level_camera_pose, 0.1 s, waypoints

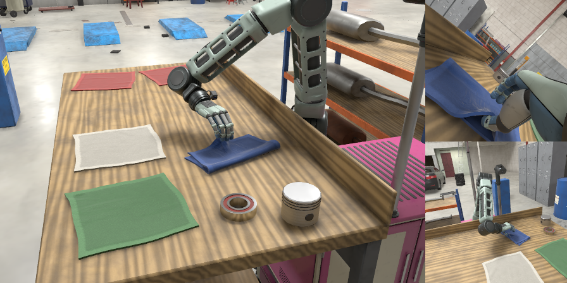R 28 489 1037, 28 88 -39, 51 -48 -71, 31, tips 12 18 105, 18 61 105, 3 61 105, -11 61 102, -23 62 92. Camera 1410, -1 44 90, 100 1 0
R507622509528588461551452429031t500500500i500500500m500500500r500500500l500500500

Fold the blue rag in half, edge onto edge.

R505616513520594471555465424031m500501500
